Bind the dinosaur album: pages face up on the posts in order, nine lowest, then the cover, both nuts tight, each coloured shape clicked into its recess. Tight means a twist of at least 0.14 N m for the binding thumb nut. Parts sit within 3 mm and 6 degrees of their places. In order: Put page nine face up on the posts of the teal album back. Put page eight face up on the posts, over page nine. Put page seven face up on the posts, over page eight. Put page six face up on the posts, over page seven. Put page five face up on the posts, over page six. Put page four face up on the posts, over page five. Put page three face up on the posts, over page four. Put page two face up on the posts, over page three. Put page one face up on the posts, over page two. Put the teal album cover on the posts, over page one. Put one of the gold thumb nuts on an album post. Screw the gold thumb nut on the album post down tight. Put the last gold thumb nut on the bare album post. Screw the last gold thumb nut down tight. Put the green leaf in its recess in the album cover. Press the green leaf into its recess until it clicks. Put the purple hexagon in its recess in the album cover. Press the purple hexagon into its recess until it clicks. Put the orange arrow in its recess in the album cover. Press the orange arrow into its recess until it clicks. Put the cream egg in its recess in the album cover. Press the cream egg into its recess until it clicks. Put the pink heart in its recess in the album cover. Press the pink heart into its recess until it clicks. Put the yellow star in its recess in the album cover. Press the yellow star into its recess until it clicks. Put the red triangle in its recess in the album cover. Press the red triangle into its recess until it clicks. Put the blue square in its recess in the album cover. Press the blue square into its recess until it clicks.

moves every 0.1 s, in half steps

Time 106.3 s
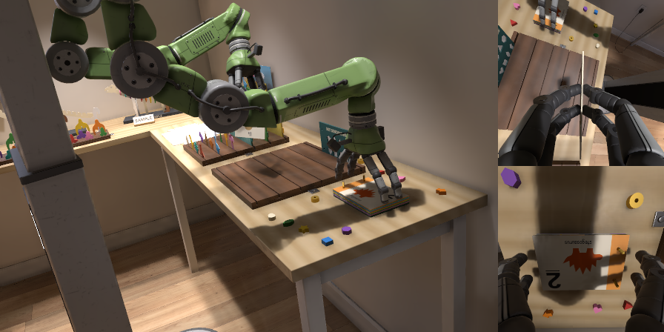C519 R552607491499600500460499591126t519415639i518586639m482586639r482415639e478542469 L491561553504586450420473446000t518507646i518495646m482495646r482507646e421523555

R503388507509472493500i500506496m500506496 L588502447462466530500
R506378513516458488500 L593506446464466529500
R508380517520448484500t500499500r500499499 L596510447467468526500
R510380515522442483500m500501499 L598512447467468526500e584502515
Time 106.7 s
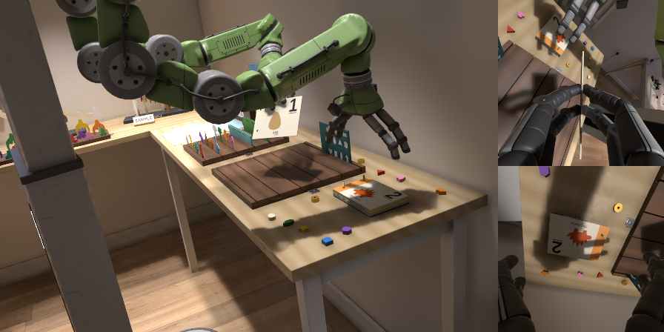C519 R554581494507599512435496576126t519406633i518594634m482593634r482407634e477536467 L513562540500568427447438442000t518507646i518495646m482495646r482507646e440519560

R505382516522440483500 L600512449467468526500e582500514
R489396519522442483500e495452491 L598514447467468526500e580500510
R467416523520444484500 L596510447469468525500
R441464529517452486500 L581498441472470522500
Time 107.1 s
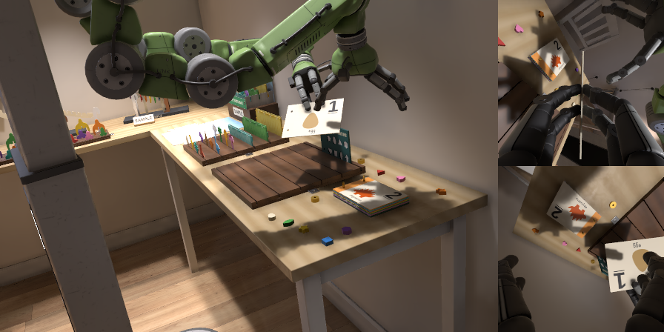C519 R552559499511594531409497541126t519406633i518594634m482593634r482406634e475528465 L535564528504549413475416452000t518507646i518495646m482495646r482507646e459517562

R428510532514464489500 L564486436477474519500
R448538531508480494500e465518495 L541478442483482511500e517516479
R480544523 L519476457491490505500
R498528514 L505486478497494502500
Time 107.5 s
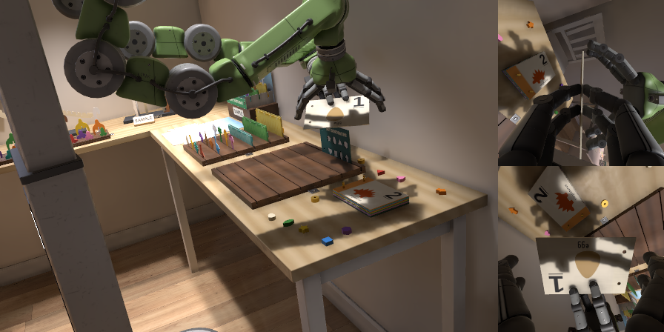C519 R542564505510592539403500524126t519406633i518594634m482593634r482406634e465532464 L544560516511538408490408461000t518507646i518495646m482495646r482507646e464517558

R501508507
R498502501
hold
hold
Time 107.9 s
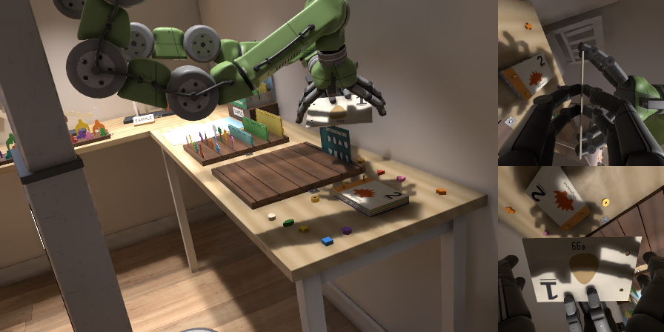C519 R543566506510592539403500524126t519406633i518594634m482593634r482406634e466533464 L545559515512537408490408461000t518507646i518495646m482495646r482507646e464517558

hold
hold
hold
L496498501
hold
